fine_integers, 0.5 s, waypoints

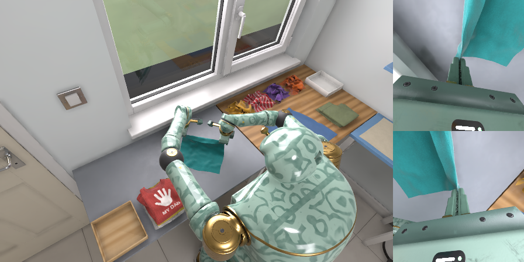R 483 -136 97, 12 -13 -99, 69 -70 17, 2. L 637 20 96, 12 -11 -99, -70 70 -16, 2. Base. Camera 32 397 1049, 49 -37 -79, -56 -83 5
48280,-13643,9719,27576,11257,910,204,63727,1989,9643,-11698,28314,-2291,228,0,0,0

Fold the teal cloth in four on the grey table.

50188,-15504,7323,26472,10784,1664,0,65707,89,7140,-11463,27718,-4036,413,-2,-13,0
